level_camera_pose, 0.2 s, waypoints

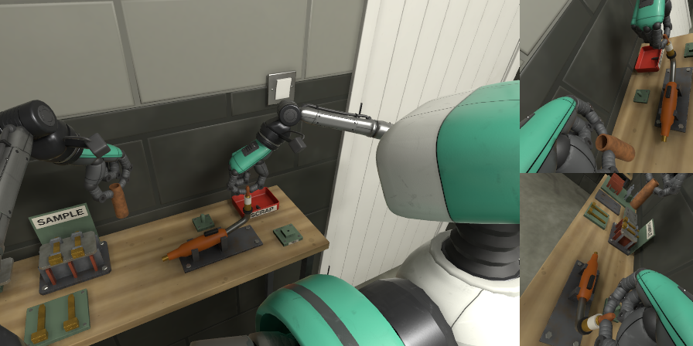R -26 490 633, 1 100 1, -95 1 -30, 0, tips 17 35 106, 19 56 107, 7 43 68, -10 40 61, -21 39 55. L -279 397 509, 0 100 0, -31 0 -95, 8, tips 16 -31 108, 18 -64 110, 6 -45 63, -10 -43 56, -22 -42 51. Base. Camera 639, 1 56 83, 100 -1 0
R494622408501600501405501470000t500500500i500500500m500500500r500500500l500500500 L430599377500600500469500405008t500500500i500500500m500500500r500500500l500500500 B500500500

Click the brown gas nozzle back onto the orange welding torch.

R494622408501600500402500517000t501506496i501493497m500500497r500501497l500500499 L430599377500600499469499405000t505473481i506527480 B500501500
